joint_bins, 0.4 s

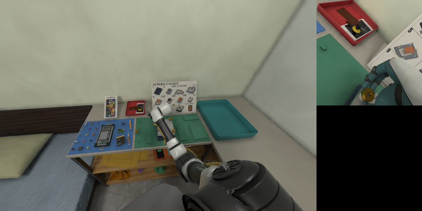R joints 21 13 89 5 -73 13, 551 -337 66, 0 0 -100, 97 -24 0, 21, tips 10 27 124, 25 61 124, 6 67 125, -10 43 56, -22 42 51. Torso joints 388. Base. Head -32 40. Camera 72 -48 695, 64 -40 -65, -52 -85 1

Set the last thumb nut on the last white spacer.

128 128 128 128 128 128 86 131 126 128 127 133 129 128 130 128 129 126 132 128 126 132 128 128 128 128 128 128
